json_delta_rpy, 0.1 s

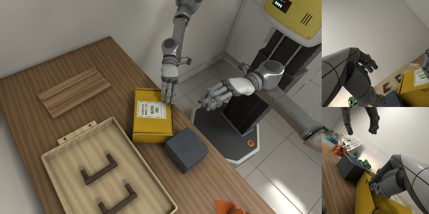R 562 -50 78, 40 52 -75, 43 62 66, 0, tips 19 52 132, 26 60 137, 6 56 136, -11 51 131. L 506 89 193, 71 -5 -70, -70 5 -71, 69, tips 12 -9 134, 25 -93 136, 7 -93 135, -11 -94 131. Base. Camera 880 317 751, -33 -44 -83, -85 52 7

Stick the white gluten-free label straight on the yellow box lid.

{"right": {"position": {"x": 0.9, "y": -1.7, "z": 13.0}, "rotation": {"roll": 0.2, "pitch": 0.9, "yaw": -1.3}, "grip": 0.48, "thumb": {"thumb_x": -4.5, "thumb_y": -32.0, "thumb_z": -1.8}, "index": {"index_x": 2.0, "index_y": 29.1, "index_z": -1.5}, "middle": {"middle_x": 0.5, "middle_y": 30.5, "middle_z": -2.0}, "ring": {"ring_x": -1.0, "ring_y": 31.6, "ring_z": -2.4}}, "left": {"position": {"x": 0.3, "y": 0.3, "z": -0.2}, "grip": 0.56, "thumb": {"thumb_x": 0.0, "thumb_y": -1.2, "thumb_z": 0.0}, "index": {"index_x": 0.0, "index_y": 1.5, "index_z": 0.0}, "middle": {"middle_x": 0.0, "middle_y": 1.5, "middle_z": 0.0}, "ring": {"ring_x": 0.0, "ring_y": 1.5, "ring_z": 0.0}}}
